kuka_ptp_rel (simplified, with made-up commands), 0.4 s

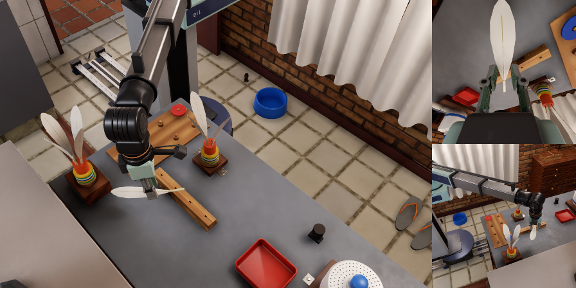R joints 50 93 199 199 6 -91 76, 621 -647 117, 10 5 -99, -81 59 -5, 27. Torso joints 693. Base. Camera 1089 -887 915, -45 44 -78, 70 72 1

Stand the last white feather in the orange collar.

PTP_REL {A1 -5.79, A2 5.12, A3 -27.1, A4 -27.1, A5 -14.34, A6 1.91, A7 0.14}
GRIP(26.5)
